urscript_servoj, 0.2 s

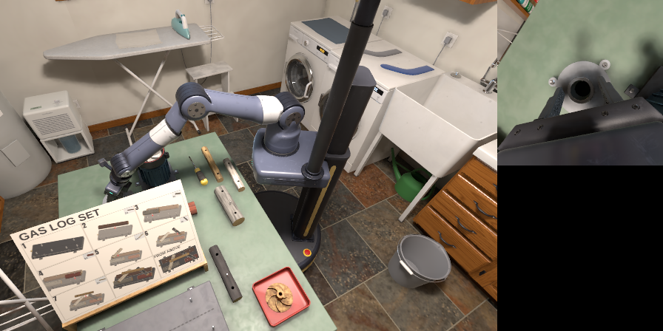R joints -23 77 45 -24 36 -131, 727 228 831, 45 -7 -89, -16 -99 0, 66. Torso joints 572. Base. Camera 197 848 1724, 0 -68 -74, -100 -4 5
servoj([-0.4052, 1.3487, 0.7895, -0.4211, 0.6367, -2.2786])
rq_move(102)
set_torso([0.572])
set_base([0.000, 0.000, 0.0000])

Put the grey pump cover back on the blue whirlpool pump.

servoj([-0.4053, 1.3806, 0.7771, -0.4334, 0.6171, -2.2642])
